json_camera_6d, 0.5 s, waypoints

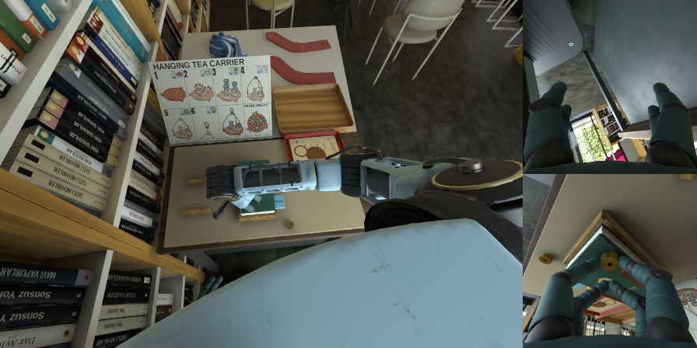R -42 73 708, 22 24 95, -76 -57 32, 19, tips 18 -18 131, 19 18 131, -19 4 127, -19 -7 127. L -137 427 771, 52 -14 84, -30 -95 2, 112, tips 19 66 131, 19 -66 131, -19 -66 131, -19 66 131. Base. Head -27 60. Camera 1530, 0 -50 -87
{"right": {"position": [-0.042, 0.073, 0.708], "rotation": [-0.611, 0.790, -0.061, -0.762, -0.565, 0.316], "gripper": 0.019, "thumb": [0.018, -0.018, 0.131], "index": [0.019, 0.018, 0.131], "middle": [-0.019, 0.004, 0.127], "ring": [-0.019, -0.007, 0.127]}, "left": {"position": [-0.137, 0.427, 0.771], "rotation": [-0.801, 0.259, 0.539, -0.296, -0.955, 0.019], "gripper": 0.112, "thumb": [0.019, 0.066, 0.131], "index": [0.019, -0.066, 0.131], "middle": [-0.019, -0.066, 0.131], "ring": [-0.019, 0.066, 0.131]}, "base": [0.000, 0.000, 0.000], "head": [-0.475, 1.051]}

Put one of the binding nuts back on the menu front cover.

{"right": {"position": [-0.039, 0.091, 0.698], "rotation": [-0.849, -0.185, 0.494, 0.430, -0.785, 0.446], "gripper": 0.004, "thumb": [0.019, -0.003, 0.126], "index": [0.018, -0.006, 0.121], "middle": [-0.019, -0.006, 0.122], "ring": [-0.019, 0.003, 0.122]}, "left": {"position": [-0.137, 0.427, 0.770], "rotation": [-0.801, 0.258, 0.540, -0.296, -0.955, 0.018], "gripper": 0.112, "thumb": [0.019, 0.066, 0.131], "index": [0.019, -0.066, 0.131], "middle": [-0.019, -0.066, 0.131], "ring": [-0.019, 0.066, 0.131]}, "base": [0.000, 0.000, 0.000], "head": [-0.474, 1.049]}
